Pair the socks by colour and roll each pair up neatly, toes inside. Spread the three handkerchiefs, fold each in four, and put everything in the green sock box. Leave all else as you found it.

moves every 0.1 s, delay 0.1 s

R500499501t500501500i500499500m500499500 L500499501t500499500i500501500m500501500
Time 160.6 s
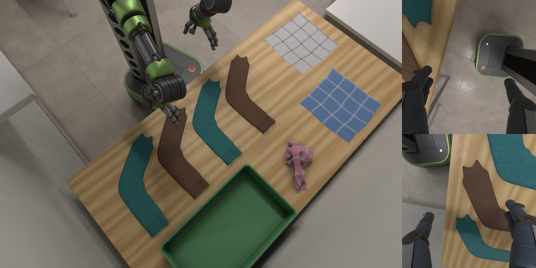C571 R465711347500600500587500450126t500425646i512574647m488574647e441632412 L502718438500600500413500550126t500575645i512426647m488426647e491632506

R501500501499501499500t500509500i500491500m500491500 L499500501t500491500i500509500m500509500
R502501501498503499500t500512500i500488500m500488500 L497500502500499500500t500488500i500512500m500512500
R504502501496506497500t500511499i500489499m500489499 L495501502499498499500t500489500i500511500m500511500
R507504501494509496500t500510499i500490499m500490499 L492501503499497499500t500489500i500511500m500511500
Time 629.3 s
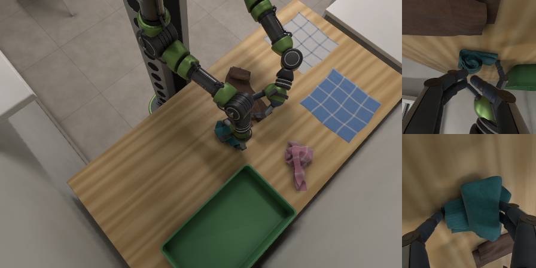C571 R535736332488597520453477585097t500442646i512557647m488557647e467660389 L552721352429562466543500410003t500511646i512490646m488490647e543657457

R502498498503500501500t500512500i500488500m500488500
R502497496504500502500t500512500i500488500m500488500
R502498496504500502500t500512500i500488500m500488500
R502498496504500502500t500511500i500489500m500488500
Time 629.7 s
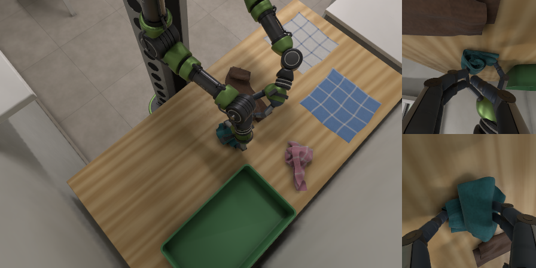C571 R536735332487596523453474584074t500455646i512545647m488545647e469661388 L552721352429562466543500410003t500511646i512490646m488490647e543657457

R502498496504500502500t500510499m500492500
R502499497505500503500t500520496i500484498m500484498
R502499496505500503500t500526493i500479496m500479496
R503498496505500503500t500518496i500484497m500483497
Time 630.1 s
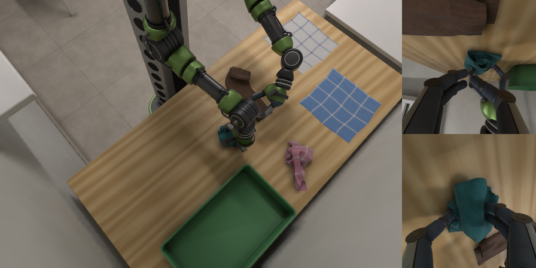C571 R537735330484595528454468583041t500473644i512530646m488531646e473661385 L552721352429562466543500410003t500511646i512490646m488490647e543657457

R503498496506500503500t500507499i500491499m500491499
R503498496506500503500t500500502
R502499496506500504500t500499502i500498501m500498501
R502499495507500504500t500498502i500500501m500499501
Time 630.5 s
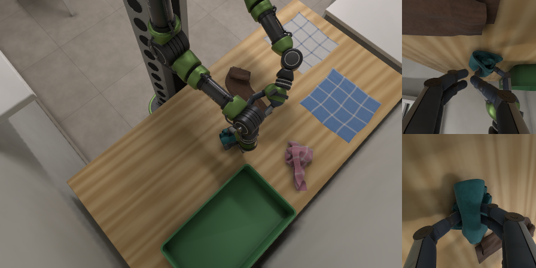C571 R538735328481591536455459580022t500482643i512520645m488520645e478661380 L552721352429562466543500410003t500511646i512490646m488490647e543657457

R502500495507500505500m500500501
R503499495508500504500t500499501
R503499496507500504500t500499501
R502499498505500503500i500500501
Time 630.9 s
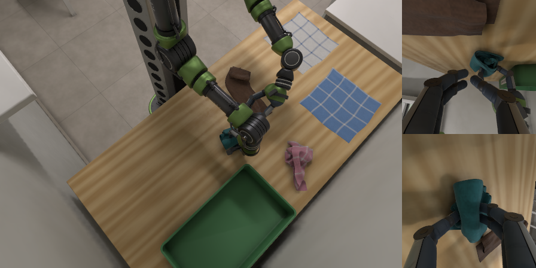C571 R539735327476587543457451576025t500479644i512521646m488521646e483660376 L552721352429562466543500410003t500511646i512490646m488490647e543657457

hold
hold
hold
R499499501
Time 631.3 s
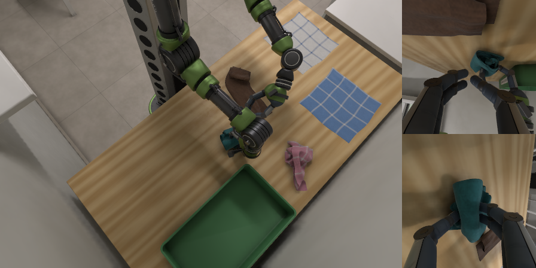C571 R539735326474585546458448574026t500479645i512522647m488522646e485660373 L552721352429562466543500410003t500511646i512490646m488490647e543657457

hold
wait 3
R499497502499500499500m500500501
R498495503498500499500t500496501i500503500m500503501
R498493503497500498500t500488501i500511500m500511501
